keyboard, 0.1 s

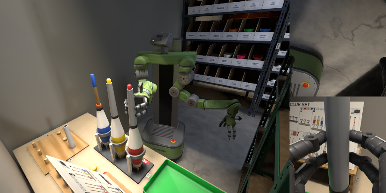R -72 352 557, -33 0 -94, -94 0 33, 24, tips 18 -19 146, 18 21 146, -18 22 146, -18 -20 146. L 636 828 932, 0 100 0, 1 0 -100, 126, tips 18 74 147, 18 -74 147, -18 -74 147, -18 74 147. Base. Camera 1341, -2 45 89, 100 5 0

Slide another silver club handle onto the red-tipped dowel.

R> a1 f1 x14 thumb 0 -8 4 index 0 14 7 middle 0 15 7 ring 0 -14 6
